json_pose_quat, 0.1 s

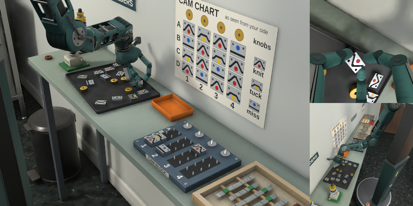R 308 401 26, 42 5 -91, 55 -81 21, 29, tips 0 -27 151, 13 7 147, -23 13 151. Base. Camera 462 -976 729, -7 86 -50, 100 7 -1
{"arm": {"position": [0.308, 0.401, 0.026], "rotation": [0.044, 0.928, 0.304, 0.211], "gripper": 0.029, "thumb": [0.000, -0.027, 0.151], "index": [0.013, 0.007, 0.147], "middle": [-0.023, 0.013, 0.151]}, "base": [0.000, 0.000, 0.000]}

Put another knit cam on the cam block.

{"arm": {"position": [0.308, 0.402, 0.039], "rotation": [0.044, 0.928, 0.304, 0.212], "gripper": 0.010, "thumb": [0.000, -0.014, 0.146], "index": [0.006, 0.004, 0.144], "middle": [-0.005, 0.004, 0.143]}}
